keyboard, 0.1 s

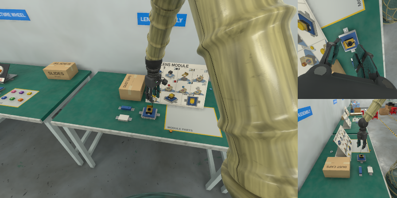R 24 508 619, 0 100 0, -73 1 -69, 46. Base. Camera 667, 0 65 76, 100 0 0

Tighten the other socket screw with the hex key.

> r1 q12
